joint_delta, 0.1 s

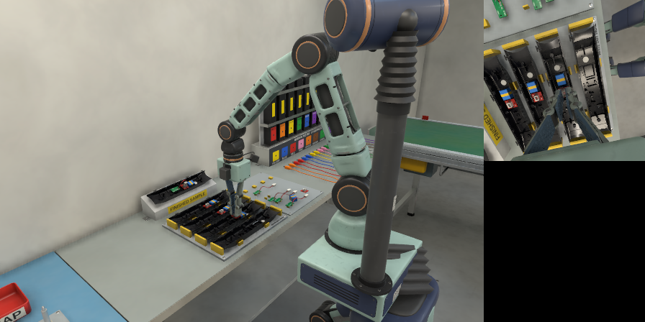R joints -11 15 -4 121 1 43 97, 420 50 858, 0 0 -100, -100 1 0, 8. Torso joints 255. Base. Camera -306 800 1448, 63 -68 -37, -74 -67 -3

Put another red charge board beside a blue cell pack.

R500505500502500494500492 B500500500
